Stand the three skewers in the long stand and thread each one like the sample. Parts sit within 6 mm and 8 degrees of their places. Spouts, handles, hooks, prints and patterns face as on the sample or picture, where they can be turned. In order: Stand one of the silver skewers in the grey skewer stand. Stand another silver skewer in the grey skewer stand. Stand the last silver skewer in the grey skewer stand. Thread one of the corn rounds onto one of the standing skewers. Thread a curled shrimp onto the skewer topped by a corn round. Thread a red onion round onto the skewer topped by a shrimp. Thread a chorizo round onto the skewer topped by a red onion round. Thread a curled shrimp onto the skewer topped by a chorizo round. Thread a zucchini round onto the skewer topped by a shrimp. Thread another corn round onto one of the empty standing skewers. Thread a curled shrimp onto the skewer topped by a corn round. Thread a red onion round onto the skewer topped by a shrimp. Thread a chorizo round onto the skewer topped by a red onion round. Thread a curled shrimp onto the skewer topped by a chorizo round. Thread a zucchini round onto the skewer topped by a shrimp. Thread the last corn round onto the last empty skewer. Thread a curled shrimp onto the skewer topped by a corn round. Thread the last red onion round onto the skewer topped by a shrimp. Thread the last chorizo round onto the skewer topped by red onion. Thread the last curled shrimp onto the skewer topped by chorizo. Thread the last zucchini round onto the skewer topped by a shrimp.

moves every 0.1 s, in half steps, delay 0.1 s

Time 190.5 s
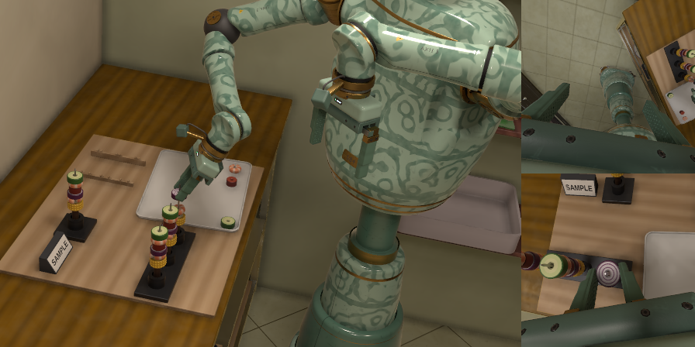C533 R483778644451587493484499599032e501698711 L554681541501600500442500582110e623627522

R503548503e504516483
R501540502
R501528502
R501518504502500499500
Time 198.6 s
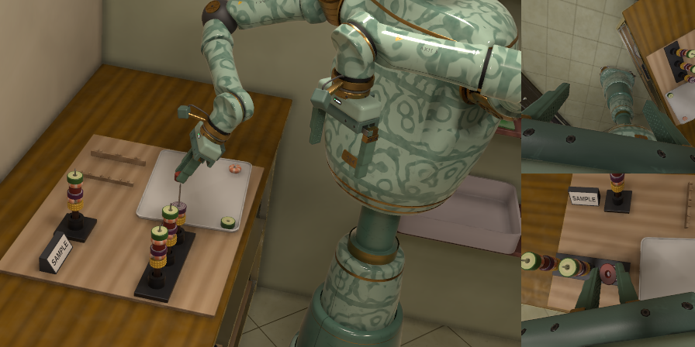C533 R483765644451587493484499599023e499692714 L554681541501600500442500582110e623627522

R501522502500500500497
R501524502500500500497
R503526500500500500497
R503530500500500500497
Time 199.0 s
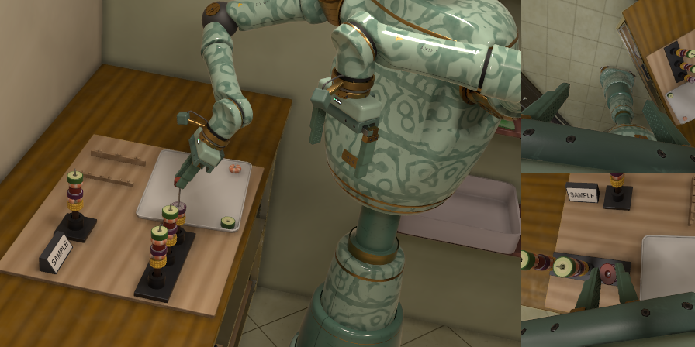C533 R483770644451587493485499599023e499693713 L554681541501600500442500582110e623627522

R501536502500500500497
R500536503502500499497
R501536502500500497497
R501536502500500497497
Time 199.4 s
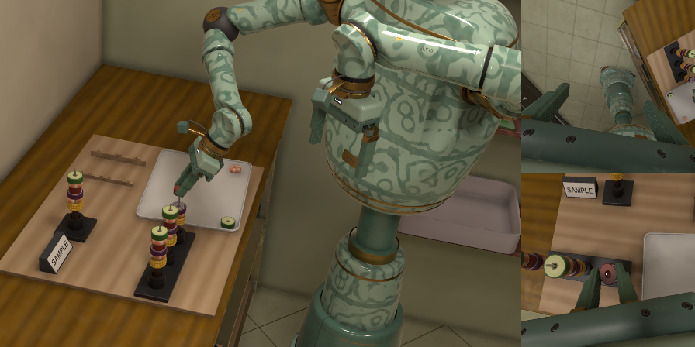C533 R483776644451587493485499599023e500696711 L554681541501600500442500582110e623627522

R501536502500500500497
R503536503500500500497
R503534503499500498497
R501528502500500497497
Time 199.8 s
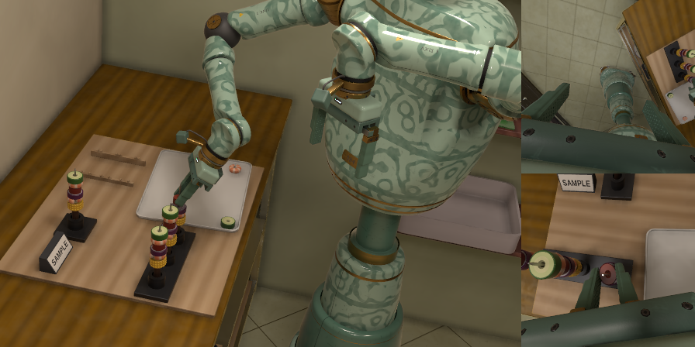C533 R483782644451587493485499599023e501699710 L554681541501600500442500582110e623627522

R501518502502500499497
hold
hold
hold
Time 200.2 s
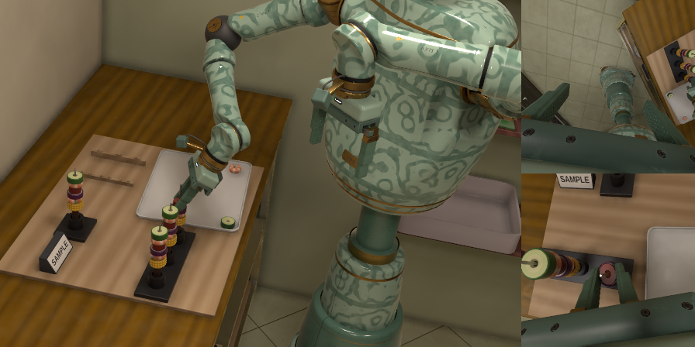C533 R483784644451587493485499599023e502701709 L554681541501600500442500582110e623627522

R500504503500500497497
R500502503500500497525
hold
R501502502500500500500
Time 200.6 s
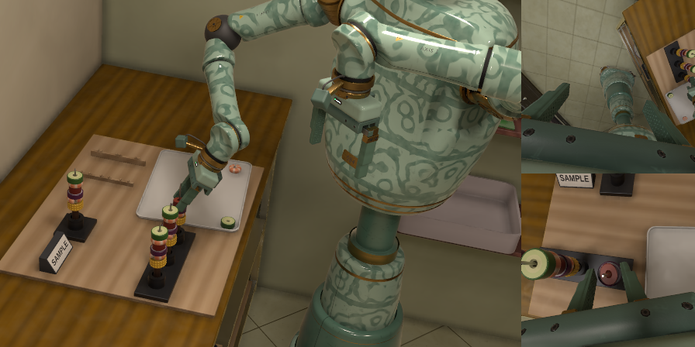C533 R483785644452587493484499599047e501700709 L554681541501600500442500582110e623627522

hold
R503496500
R508484501
R517470504
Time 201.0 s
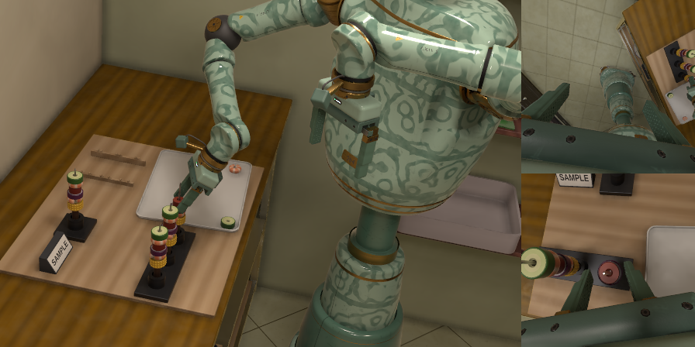C533 R484784644451587493484499599048e502700709 L554681541501600500442500582110e623627522

R530456517
R541452534
R542478564500498500500
R536508587
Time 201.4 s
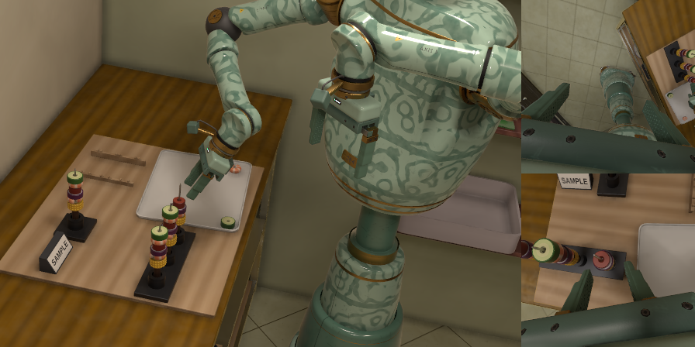C533 R490776649451587492484500599048e502697714 L554681541501600500442500582110e623627522

R532524598500498500500
R533528600500498500500
R533528600500496500500
R532528598
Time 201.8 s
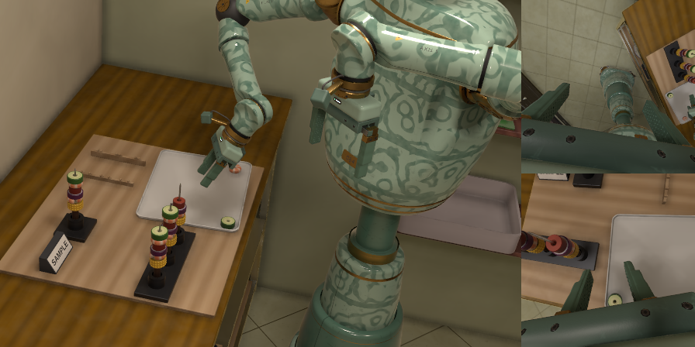C533 R498781670451587492482500598048e507693729 L554681541501600500442500582110e623627522

R534526597500498500500
R532526598500498500500
R532526598
R532528598502498499500
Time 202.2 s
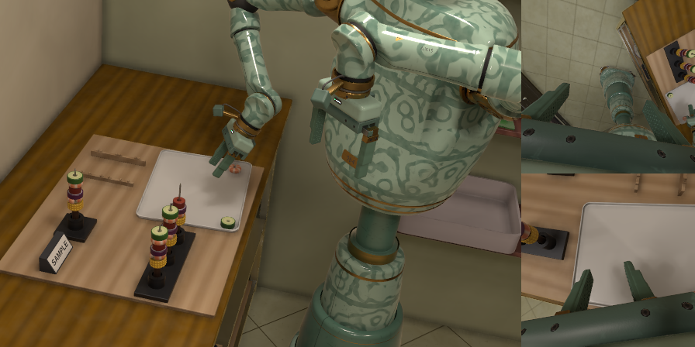C533 R504786690451587491480500598048e513687741 L554681541501600500442500582110e623627522

R532528598502496499500
R532526598
R532526598500498500500
R532528598500498500500
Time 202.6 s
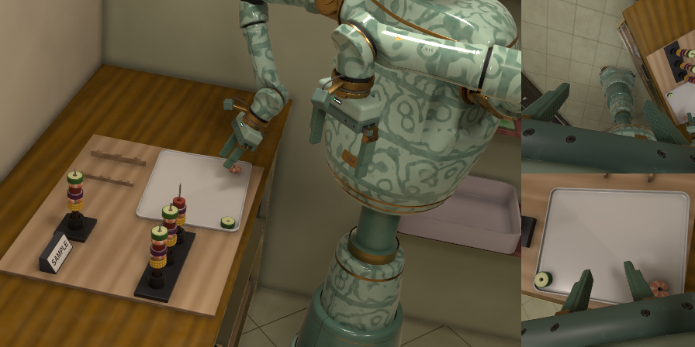C533 R511792711452587490478499598048e518682747 L554681541501600500442500582110e623627522

R530534592500496500500e507508502
R528538583
R520538559
R515532537
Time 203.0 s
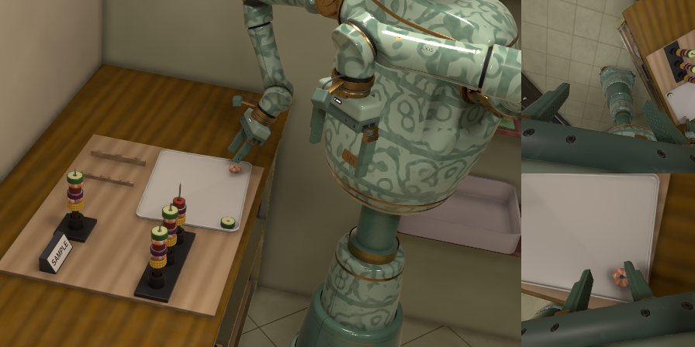C533 R517799730452587489476499597048e520684748 L554681541501600500442500582110e623627522

R506516516501498502500
R501504504
R502500499500500500500
hold
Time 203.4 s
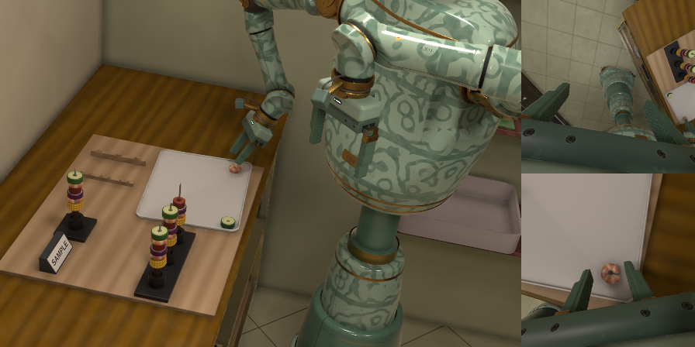C533 R518802733452587489475499597048e521687747 L554681541501600500442500582110e623627522

hold
R498508501
R498518501
R500530500
R500536500
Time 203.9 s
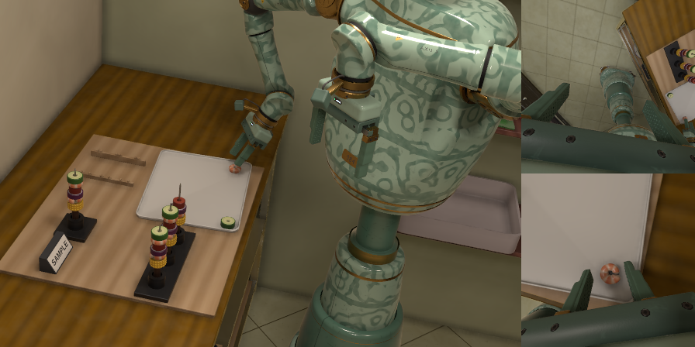C533 R518804733452587489476499597048e521689747 L554681541501600500442500582110e623627522

R500532500
R500522500501500502495
R501512502
R501504502502500499495
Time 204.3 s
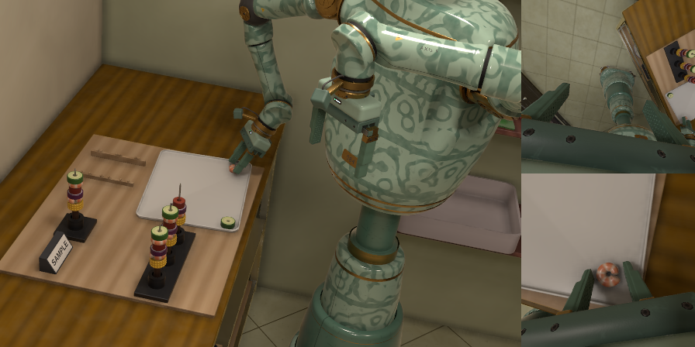C533 R518811733451587489476499597043e522695744 L554681541501600500442500582110e623627522

hold
R500500500500500500495
R500500500
R500500500500500500495
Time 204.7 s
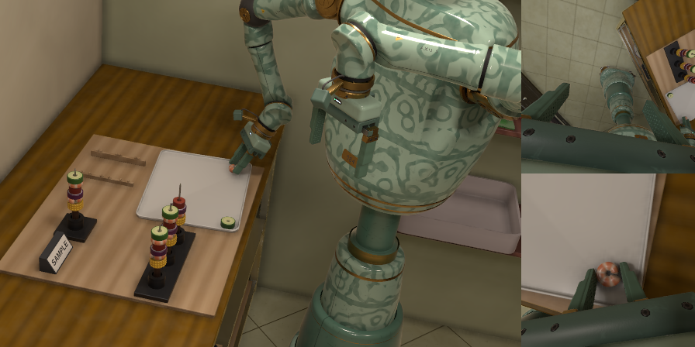C533 R518811733452587489476498597035e522696744 L554681541501600500442500582110e623627522

R500496500
R500482500500500500495
R499464496500500500504
R491446474
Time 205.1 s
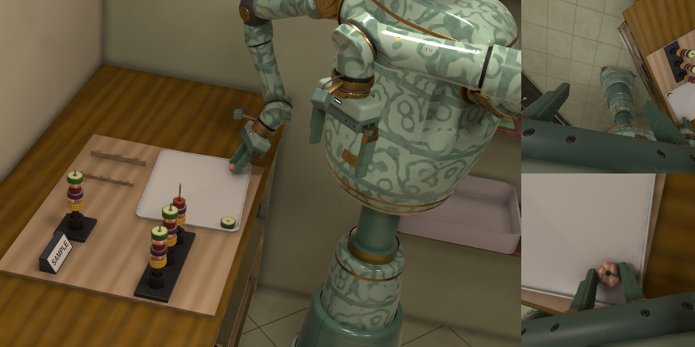C533 R518810733452587489476498597033e522694744 L554681541501600500442500582110e623627522

R480436451500502500500
R471438428
R467446413498502501500
R464452407498502501504
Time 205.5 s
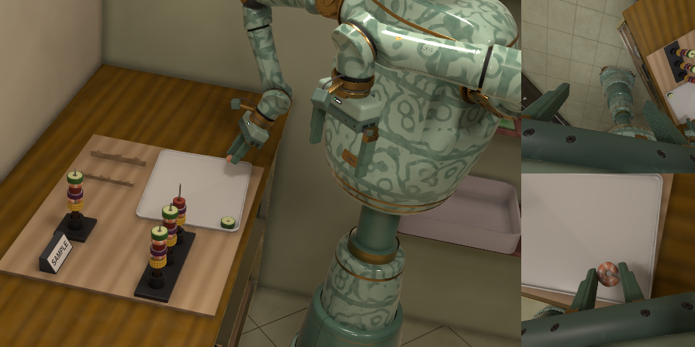C533 R515798724452587490477498597032e520684748 L554681541501600500442500582110e623627522

R463452406498502501500
R463452409500502500500
R463450409500502500500
R464450407500502500500
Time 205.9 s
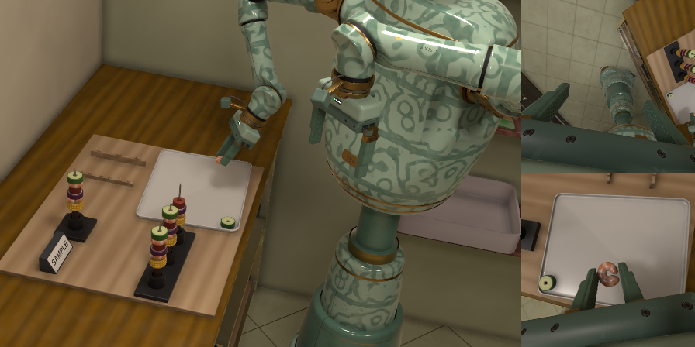C533 R507788704451587491478498598031e517681747 L554681541501600500442500582110e623627522

R464452407498504501500e474510472
R464452407
R466452409500502500500
R466452409500502500500
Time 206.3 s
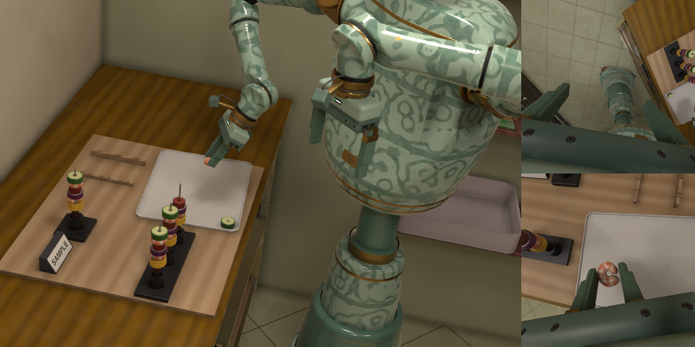C533 R499777685451587491481499598031e512683741 L554681541501600500442500582110e623627522

R464452407500504500500
R464452407
R464454410500502500500
R463470409
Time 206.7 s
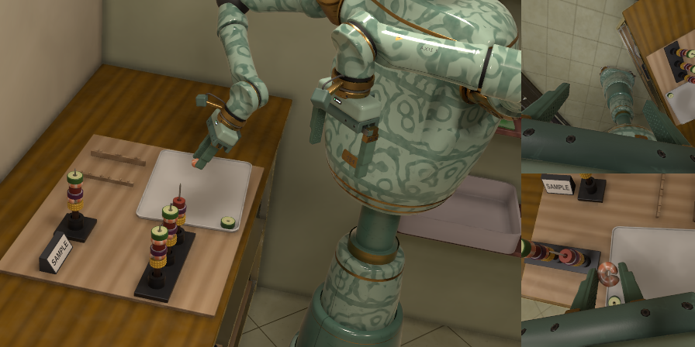C533 R492768665451587492482499598031e506687731 L554681541501600500442500582110e623627522

R466486409500502500500e468520420
R473500426
R483508452498502501500
R492508478
